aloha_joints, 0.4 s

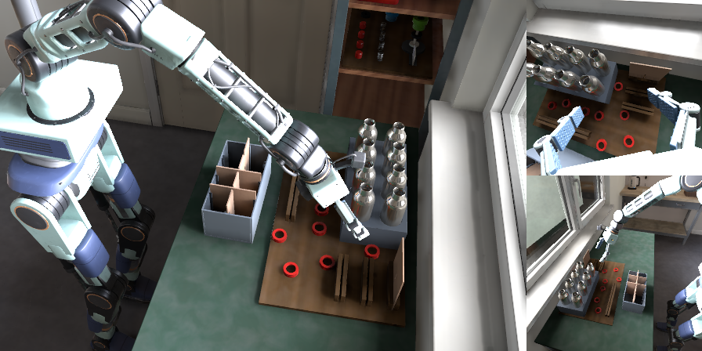R joints 26 51 17 82 18 29 -63, 711 -80 202, 43 26 -86, 51 -86 -1, 131. Torso joints 451. Base. Camera 669 -811 1101, -13 65 -75, 98 21 1
[0.461, 0.892, 0.305, 1.433, 0.323, 0.503, -1.101, 0.95, 0.451, 0.000, 0.000, 0.000]

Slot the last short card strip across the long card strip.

[0.313, 1.016, 0.135, 1.189, 0.365, 0.452, -0.802, 0.95, 0.451, 0.000, 0.000, 0.000]
